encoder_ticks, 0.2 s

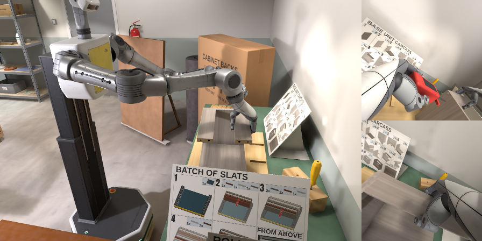R joints 78 44 -70 65 80 -66 42, 827 -236 995, -26 16 -95, 96 -2 -26, 30, tips 15 26 133, 25 77 134, 7 68 132, -11 75 130. L joints 41 31 -19 80 88 -37 39, 808 118 1008, 4 -98 -20, -100 -4 -1, 35, tips 15 -27 133, 26 -78 136, 6 -78 136, -11 -68 131. Torso joints 860. Base. Camera 798 -1183 1509, -20 87 -45, 98 21 -3
2934,2551,1255,2784,2957,1292,2527,30,15,26,133,25,77,134,7,68,132,-11,75,130,2509,2398,1828,2959,3047,1626,2494,35,15,-27,133,26,-78,136,6,-78,136,-11,-68,131,860,0,0,2048

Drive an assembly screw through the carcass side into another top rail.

2940,2553,1247,2805,2933,1288,2557,15,24,77,107,22,48,125,7,65,131,-11,69,129,2507,2399,1828,2962,3047,1627,2496,20,24,-76,108,22,-45,124,6,-56,127,-11,-62,129,860,0,0,2048
